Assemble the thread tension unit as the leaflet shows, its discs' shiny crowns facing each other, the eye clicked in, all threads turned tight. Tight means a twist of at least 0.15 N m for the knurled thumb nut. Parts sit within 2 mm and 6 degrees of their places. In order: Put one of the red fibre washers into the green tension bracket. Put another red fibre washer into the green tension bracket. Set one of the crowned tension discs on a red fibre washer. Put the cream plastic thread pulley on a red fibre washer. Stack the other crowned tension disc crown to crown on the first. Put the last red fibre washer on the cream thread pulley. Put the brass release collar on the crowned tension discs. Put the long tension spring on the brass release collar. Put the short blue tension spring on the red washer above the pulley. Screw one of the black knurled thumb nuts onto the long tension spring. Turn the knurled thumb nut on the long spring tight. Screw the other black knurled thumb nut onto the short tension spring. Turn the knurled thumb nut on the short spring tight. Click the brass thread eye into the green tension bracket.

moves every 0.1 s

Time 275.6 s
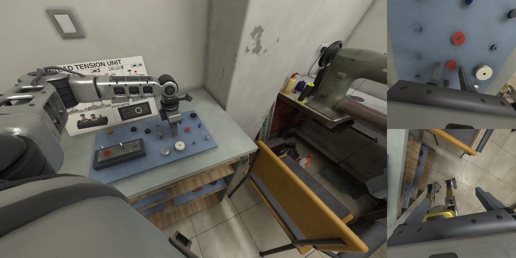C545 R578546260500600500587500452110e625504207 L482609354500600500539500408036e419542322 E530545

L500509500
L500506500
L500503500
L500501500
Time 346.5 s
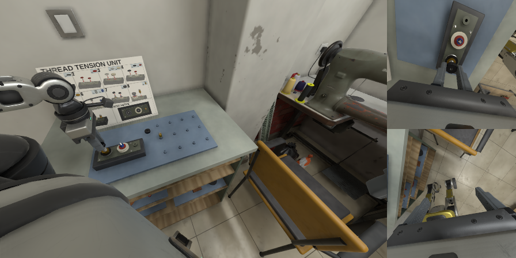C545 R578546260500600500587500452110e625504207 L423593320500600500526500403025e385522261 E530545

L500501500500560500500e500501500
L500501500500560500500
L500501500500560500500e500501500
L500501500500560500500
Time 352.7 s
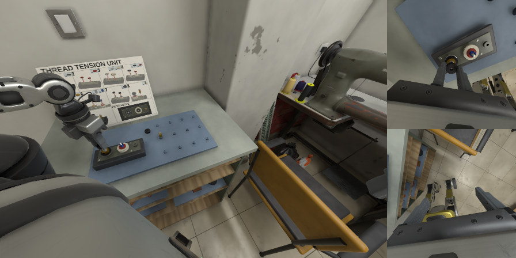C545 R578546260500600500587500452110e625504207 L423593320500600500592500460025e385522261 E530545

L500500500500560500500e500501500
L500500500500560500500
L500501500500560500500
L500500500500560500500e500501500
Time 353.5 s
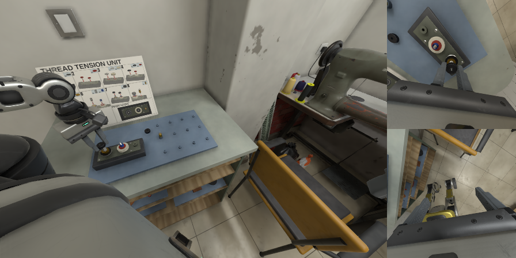C545 R578546260500600500587500452110e625504207 L423593320500600500441500419025e385521261 E530545

L500500500500560500500
L500500500500560499500
L500500500500557500500e500501500
L500500500500542500500
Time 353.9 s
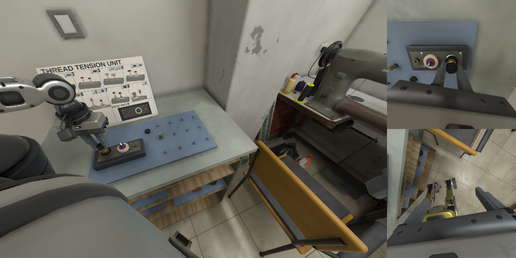C545 R578546260500600500587500452110e625504207 L423594320500600500400500494025e385522261 E530545

L500500500500525500510
L500500500500511500500
hold
hold
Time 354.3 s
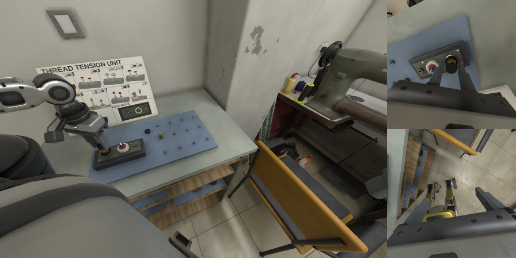C545 R578546260500600500587500452110e625504207 L423594320500600500401500517035e385522261 E530545

L500500500500497500500
L500500500500482500500
L500500500500464500500
L500500500500450500500e500503500
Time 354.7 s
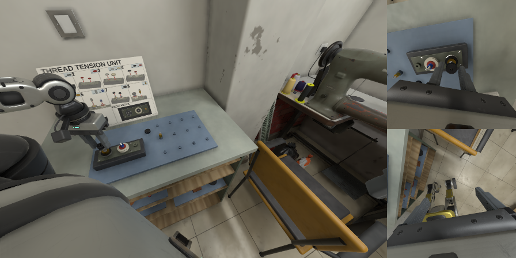C545 R578546260500600500587500452110e625504207 L423594320500600500401500490035e385522261 E530545

L500500500500443500500
L500500500500441500500
L500500500500440500500e500499499
L500500500500440500500
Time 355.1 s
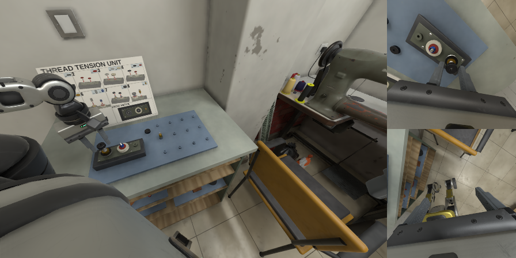C545 R578546260500600500587500451110e625504207 L423594320500600500443500418035e385522261 E530545

L500500500500440500500e500502500
L500500500499440500500
L500500500499440500500
L500500500500440500500e500499499
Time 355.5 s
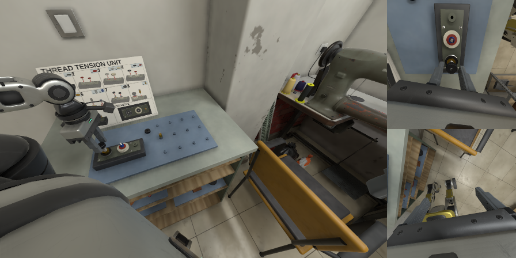C545 R578546260500600500587500452110e625504207 L423594320500600500529500404035e385522261 E530545

L500500500500440500500
L500500500500440500500e500502500
L500500501500440500500
L500500500500440500500
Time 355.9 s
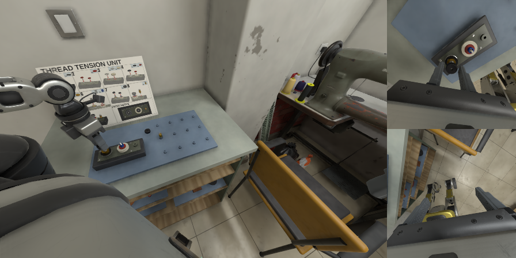C545 R578546260500600500587500452110e625504207 L423594320500600500593500462035e385522261 E530545

L500500500499440500500e500500501
L500500500499440500500
L500500500500439500500e500502500
L500500500500439500500
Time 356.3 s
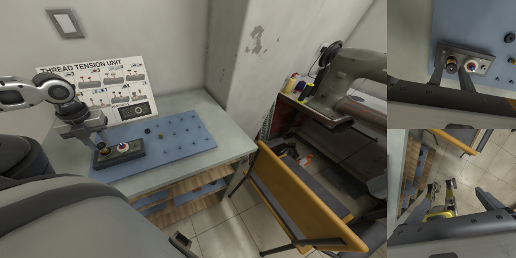C545 R578546260500600500587500452110e625504207 L423594320500600500587500549035e385522261 E530545

L500500500500440500500
L500500500500440500500e500500499
L500500500500440500500
L500500500500440500500e500502500
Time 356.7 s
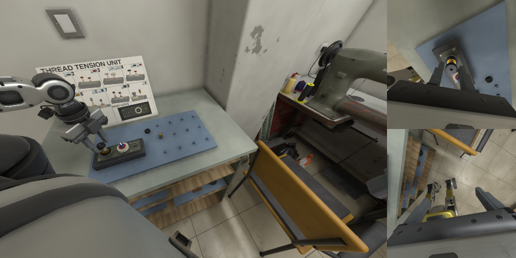C545 R578546260500600500587500451110e625504207 L423593320500600500516500599035e385521261 E530545

L500500500500443500500
L500500500500458500500
L500500500500475500484
L500500500500489500500
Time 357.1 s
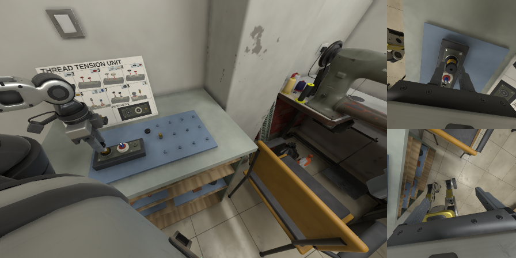C545 R578546260500600500587500452110e625504207 L423593320500600500455500589025e385521261 E530545

hold
hold
L500500500500500500493
L500500500500500500504
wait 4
L500500500500519500500e499504499
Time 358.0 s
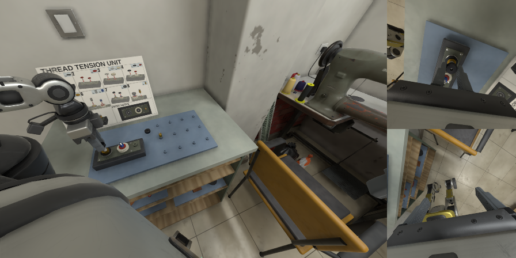C545 R578546260500600500587500452110e625504207 L423594320500600500455500589025e385521261 E530545

L500500500500538500500
L500500500500550500500
L500500500500556500500e500500500
L500500500500559500500
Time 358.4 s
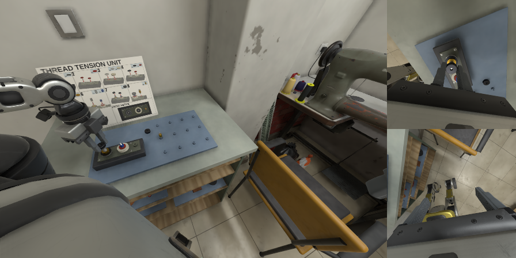C545 R578546260500600500587500451110e625504207 L423594320500600500540500592025e385522261 E530545

L500500500500560500500
L500500500500561500500e500502501
L500500500500561500500
L500500500500560500500
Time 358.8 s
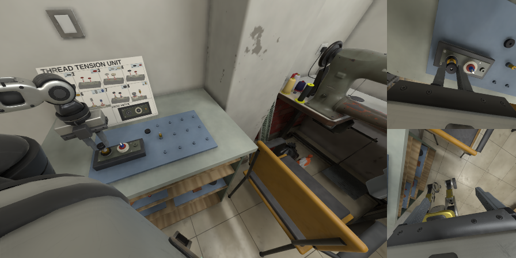C545 R578546260500600500587500452110e625504207 L423594320500600500593500536025e385522261 E530545

L500500500500560500500e500501500
L500500500500560499500
L500500500500560499500
L500500500500560500500e500502501
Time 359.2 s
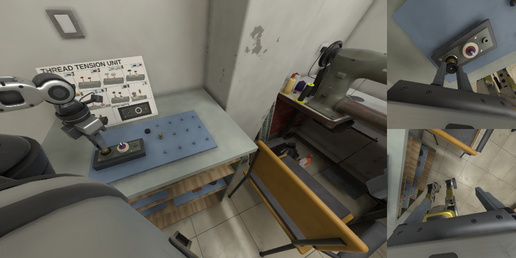C545 R578546260500600500587500452110e625504207 L423594320500600500587500450025e385521261 E530545

L500500500501560500500
L500500500500560500500
L500500500500561500500e500501500
L500500500500561500500
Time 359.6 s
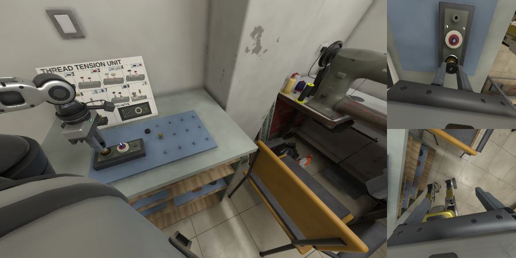C545 R578546260500600500587500451110e625504207 L423594320500600500515500401025e385522261 E530545

L500500500500560500500
L500500500500560500500e500502501
L500500500500560500500
L500500500500560499500
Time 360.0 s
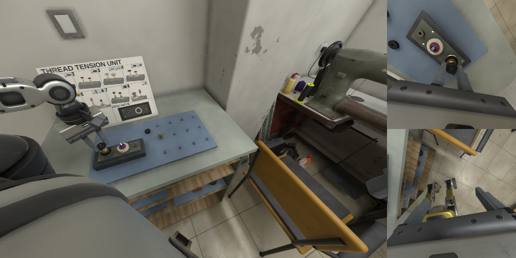C545 R578546260500600500587500452110e625504207 L423594320500600500432500426025e385522261 E530545

L500500500500560499500e500500499
L500500500500560500500
L500500500501558500500
L500500500501542500500e500503499
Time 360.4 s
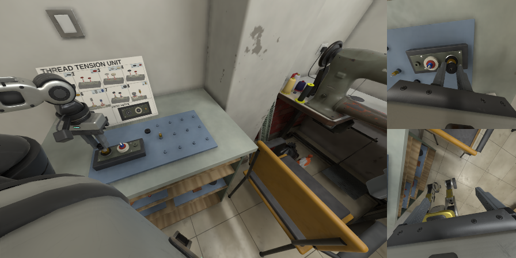C545 R578546260500600500587500452110e625504207 L423594320500600500400500502025e385522261 E530545

L500500500500524500510
L500500500500511499500
L500500500500501500500
L500500500500482500500
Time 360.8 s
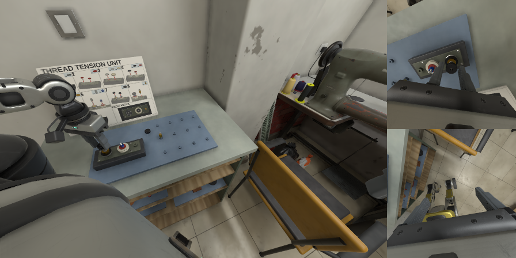C545 R578546260500600500587500452110e625504207 L423594320500600500401500512035e385523261 E530545

L500500500500464500500
L500500500500450500500
L500500500500443500500e500502500
L500500500500441500500
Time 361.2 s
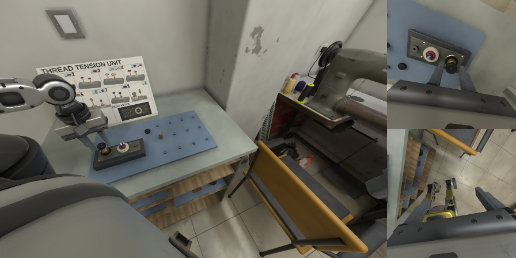C545 R578546260500600500587500452110e625504207 L423594320500600500419500441035e385522261 E530545

L500500500500440500500
L500500500499440500500e500500501
L500500500500440500500
L500500500500440500500e500500499
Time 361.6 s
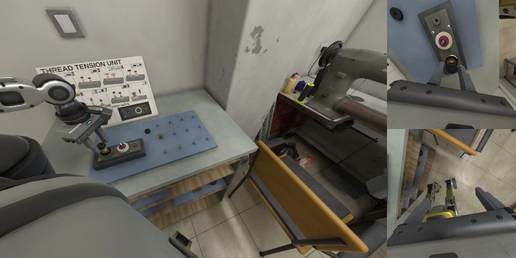C545 R578546260500600500587500452110e625504207 L423594320500600500495500400035e385522261 E530545

L500500500500440500500
L500500500500440500500e500501500
L500500500500440500500
L500500500499440500500e500502502
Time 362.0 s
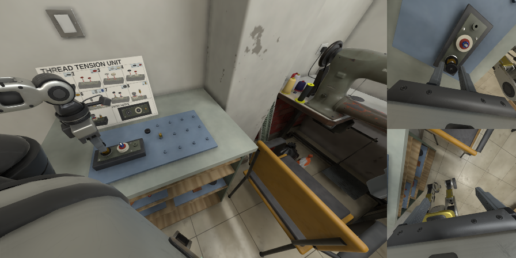C545 R578546260500600500587500452110e625504207 L423594320500600500575500434035e385522261 E530545

L500500500499439500500
L500500500500439500500
L500500500500440500500e500500499
L500500500500440500500
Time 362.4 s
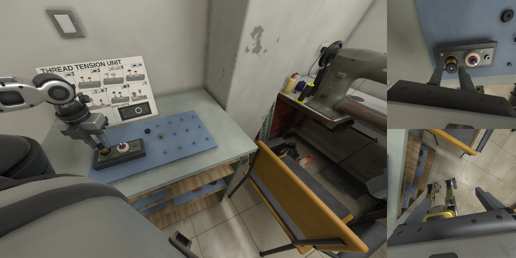C545 R578546260500600500587500451110e625504207 L423594320500600500598500518035e385521261 E530545

L500500500500440500500e500502500
L500500500500440500500
L500500500500440500500
L500500500500440500500e500501500
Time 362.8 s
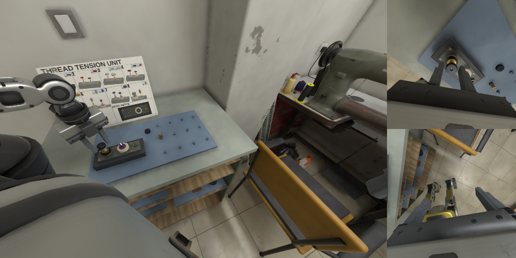C545 R578546260500600500587500452110e625504207 L423594320500600500548500588035e385521261 E530545

L500500500500440500500
L500500500500440500500e500502500
L500500500500443500500
L500500500500458500500
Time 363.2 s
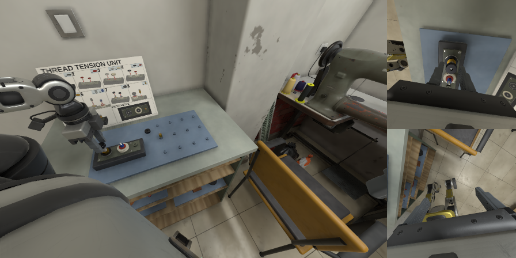C545 R578546260500600500587500452110e625504207 L423594320500600500466500594035e385522261 E530545

L500500500500475500484
L500500500500489500500
hold
hold
L500500500500500500493
L500500500500500500504
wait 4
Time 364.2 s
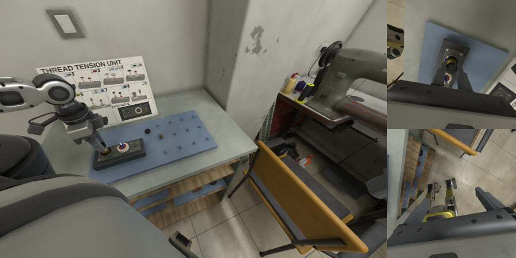C545 R578546260500600500587500452110e625504207 L423594320500600500452500588025e385521261 E530545

L500500500500519500500
L500500500500538500500e500502500
L500500500500550500500
L500500500500556500500e500503501
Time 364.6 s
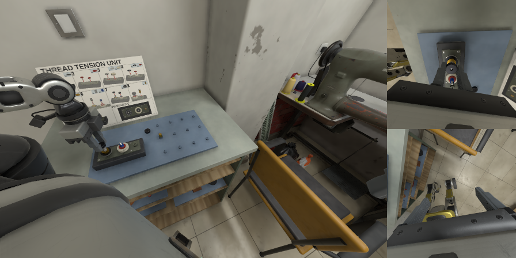C545 R578546260500600500587500452110e625504207 L423594320500600500497500600025e385521261 E530545

L500500500500559500500
L500500500500560500500
L500500500500561500500e500501500
L500500500500561500500
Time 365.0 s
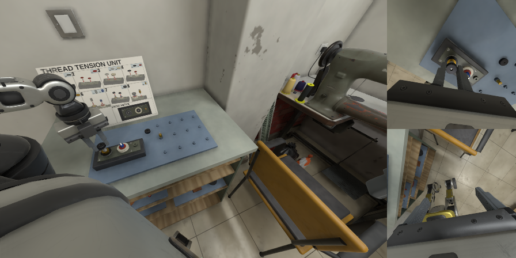C545 R578546260500600500587500452110e625504207 L423594320500600500576500565025e385522261 E530545

L500500500500560500500
L500500500500560500500e500501500
L500500500500560499500
L500500500500560499500
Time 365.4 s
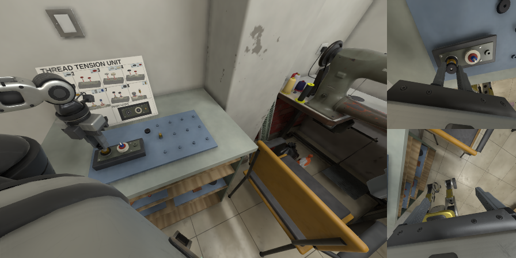C545 R578546260500600500587500452110e625504207 L423594320500600500596500471025e385521261 E530545

L500500500500560500500e500501501
L500500500500560500500
L500500500501560500500e500502499
L500500500501561500500
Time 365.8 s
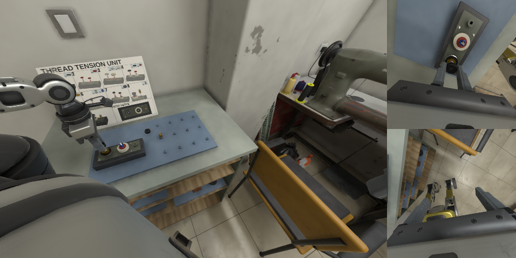C545 R578546260500600500587500452110e625504207 L423594320500600500547500412025e385522261 E530545

L500500500500561500500
L500500500500560500500e500501501
L500500500500560500500
L500500500500560500500
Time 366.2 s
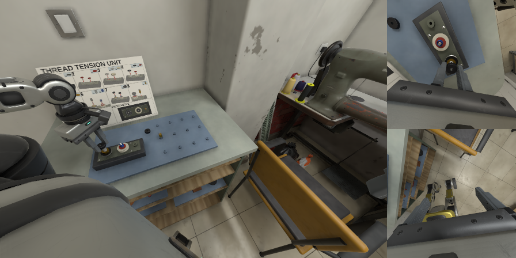C545 R578546260500600500587500452110e625504207 L423594320500600500460500408025e385522261 E530545

L500500500500560500500e500500500
L500500500500560499500
L500500500500560499500e500503500
L500500500501557500500
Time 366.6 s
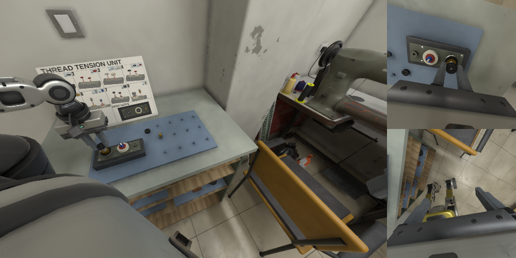C545 R578546260500600500587500452110e625504207 L423594320500600499404500473025e385522261 E530545

L500500500501542500500
L500500500500525500510
L500500500500511500500
hold
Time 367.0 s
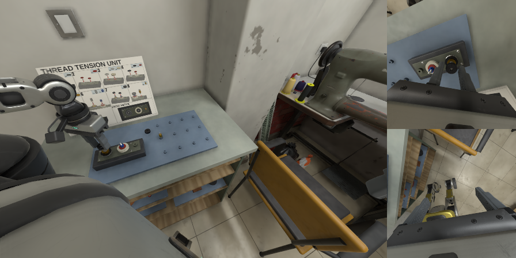C545 R578546260500600500587500452110e625504207 L423594320500600500401500516035e385522261 E530545

hold
L500500500500497500500
L500500500500482500500e500503500
L500500500500464500500
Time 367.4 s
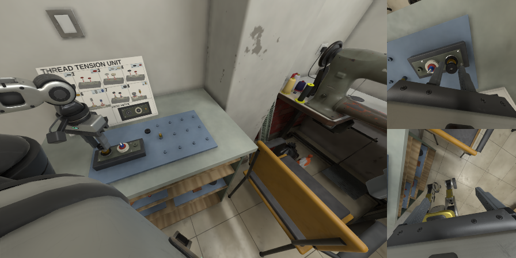C545 R578546260500600500587500451110e625504207 L423594320500600500400500506035e385522261 E530545

L500500500500451500500
L500500500500444500500e500501500
L500500500500440500500
L500500500500440500500
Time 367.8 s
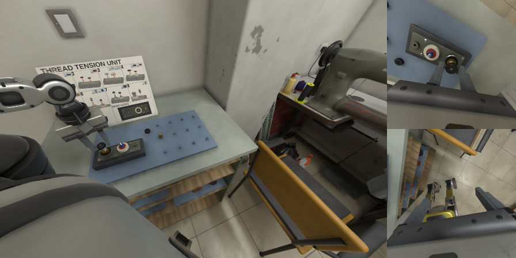C545 R578546260500600500587500452110e625504207 L423594320500600500426500432035e385522261 E530545

L500500500500440500500e500501500
L500500500500440500500
L500500500500440500500
L500500500500440500500e500502501
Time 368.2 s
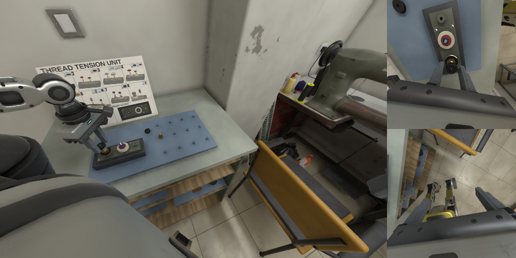C545 R578546260500600500587500452110e625504207 L423594320500600500506500400035e385521261 E530545

L500500500500440500500
L500500501500440500500
L500500500499439500500e500500501
L500500500500439500500
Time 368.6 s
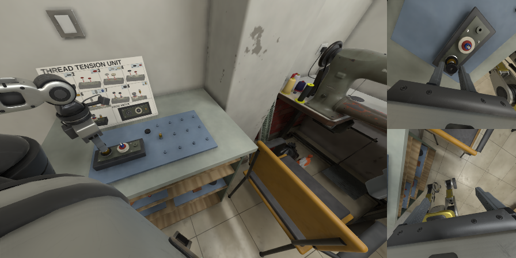C545 R578546260500600500587500452110e625504207 L423594320500600500582500443035e385522261 E530545

L500500500500440500500
L500500500500440500500e500501500
L500500500500440500500
L500500500500440500500
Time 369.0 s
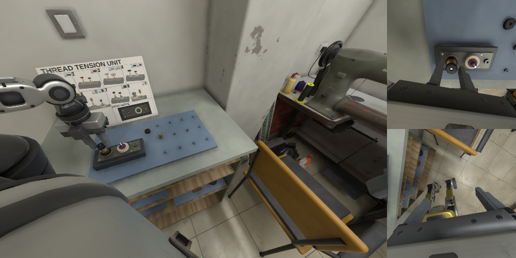C545 R578546260500600500587500452110e625504207 L423594320500600500596500529035e385522261 E530545

L500500500500440500500e500501500
L500500500500440500500
L500500500500440500500
L500500500500440500500e500501500
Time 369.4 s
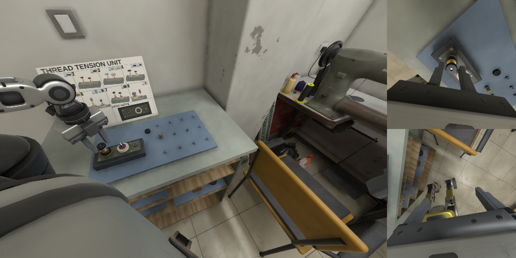C545 R578546260500600500587500452110e625504207 L423594320500600500538500593035e385521261 E530545

L500500500500440500500
L500500500500443500500
L500500500500458500500e500501500
L500500500500475500477
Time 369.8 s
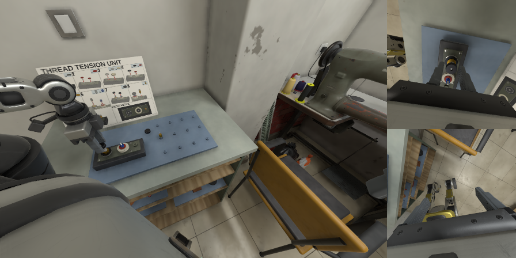C545 R578546260500600500587500452110e625504207 L423594320500600500461500592035e385522261 E530545

L500500500500489500500
hold
hold
hold
hold
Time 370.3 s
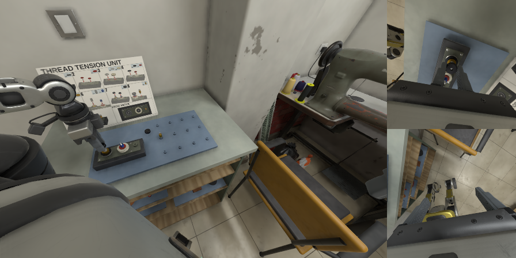C545 R578546260500600500587500452110e625504207 L423594320500600500452500588025e385522261 E530545

L500500500500519500500
L500500500500539500500
L500500500500551500500e500502500
L500500500500556500500
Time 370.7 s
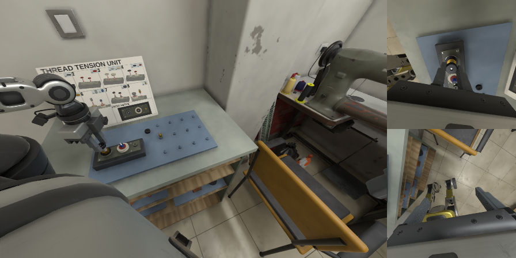C545 R578546260500600500587500452110e625504207 L423594320500600500519500598025e385522261 E530545

L500500500500558500500
L500500500500559500500e499502499
L500500500500559500500
L500500500500559499500
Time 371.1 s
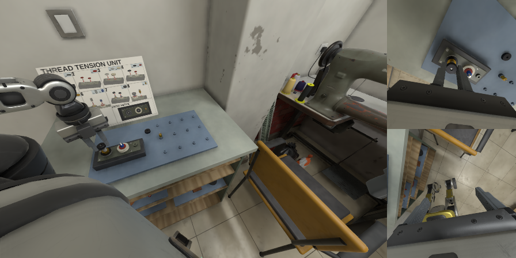C545 R578546260500600500587500452110e625504207 L423594320500600500582500557025e385522261 E530545

L500500500500559499500e500500499
L500500500500560500500
L500500500501560500500
L500500500501559499500e500502498
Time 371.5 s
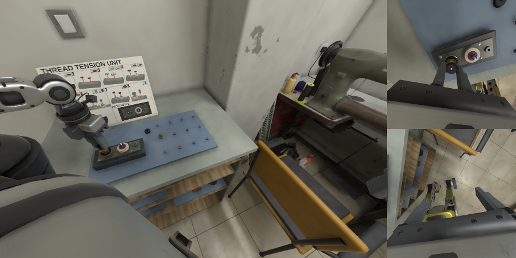C545 R578546260500600500587500452110e625504207 L423594320500600500596500473025e385521261 E530545

L500500500500559499500
L500500500500559500500
L500500500500559500500e500500500
L500500500500559500500
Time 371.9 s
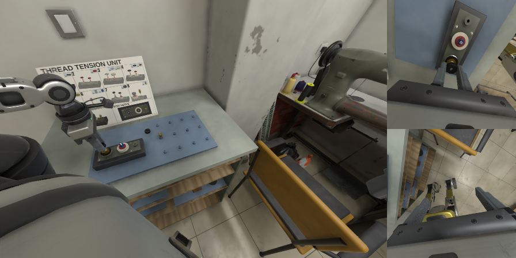C545 R578546260500600500587500452110e625504207 L423594320500600500540500408025e385522261 E530545

L500500500500559500500
L500500500500558500500e500502501
L500500500500552500500
L500500500500544500500
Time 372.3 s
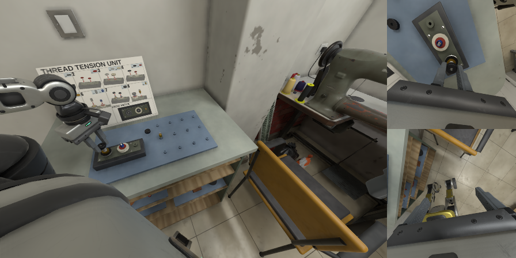C545 R578546260500600500587500452110e625504207 L423594320500600500462500407025e385522261 E530545

L500500500500537500500
L500500500500531500500e500503500
L500500500500526500500
L500500500500521500500
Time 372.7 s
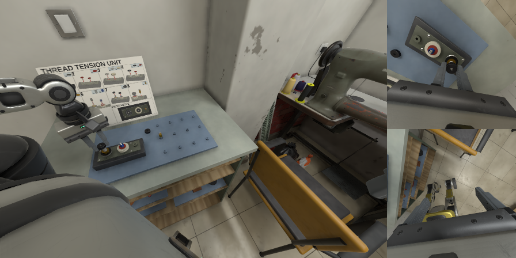C545 R578546260500600500587500452110e625504207 L423594320500600500427500432025e385522261 E530545

L500500500500515500500
L500500500500509500500
L500500500500505500500
L500500500500503500500
